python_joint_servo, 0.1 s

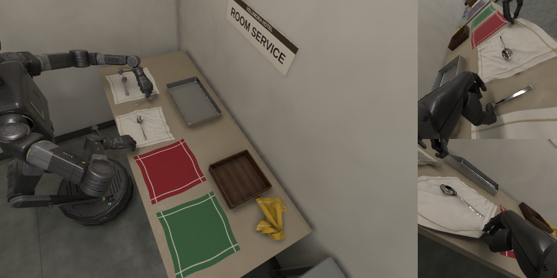R joints 77 50 -124 134 -5 -77 116, 370 -159 825, 25 8 -96, 97 -1 25, 0, tips 17 49 120, 23 59 126, 3 53 124, -13 51 122, -28 53 109. L joints 63 32 -62 64 95 -69 -59, 562 164 851, 0 0 -100, -19 98 0, 19, tips 16 -22 106, 17 -70 107, 6 -43 74, -10 -40 66, -21 -39 59. Torso joints 306. Base. Camera 403 -901 1875, 31 47 -82, 89 -45 8
right.servo_j([1.338, 0.866, -2.167, 2.337, -0.095, -1.352, 2.017])
right.gripper.move(0.000)
right.move_thumb(0.017, 0.049, 0.120)
right.move_index(0.023, 0.059, 0.126)
right.move_middle(0.003, 0.053, 0.124)
right.move_ring(-0.013, 0.051, 0.122)
right.move_little(-0.028, 0.053, 0.109)
left.servo_j([1.104, 0.566, -1.077, 1.113, 1.654, -1.197, -1.037])
left.gripper.move(0.019)
left.move_thumb(0.016, -0.022, 0.106)
left.move_index(0.017, -0.070, 0.107)
left.move_middle(0.006, -0.043, 0.074)
left.move_ring(-0.010, -0.040, 0.066)
left.move_little(-0.021, -0.039, 0.059)
torso.move(0.306)
base.move(0.000, 0.000, 0.000)

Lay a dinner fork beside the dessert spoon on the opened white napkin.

right.servo_j([1.337, 0.866, -2.167, 2.337, -0.096, -1.352, 2.017])
right.move_thumb(0.018, 0.067, 0.110)
right.move_index(0.020, 0.041, 0.118)
right.move_middle(0.004, 0.048, 0.121)
left.servo_j([1.095, 0.550, -1.073, 1.066, 1.659, -1.199, -1.085])
left.gripper.move(0.014)
left.move_thumb(0.017, -0.026, 0.106)
left.move_index(0.018, -0.066, 0.107)
